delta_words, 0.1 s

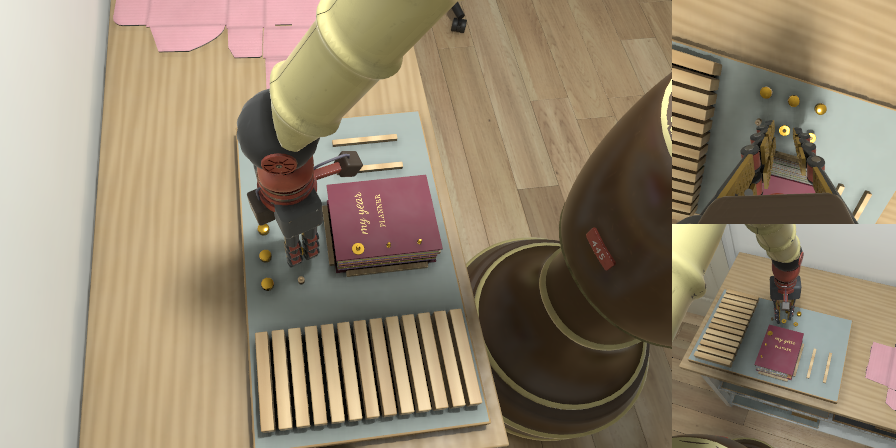R -47 724 309, 1 100 -1, -44 1 90, 26. Base. Camera 1555, 1 91 42, 100 -1 0

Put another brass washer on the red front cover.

R down 3 tipaway 0 B500500500
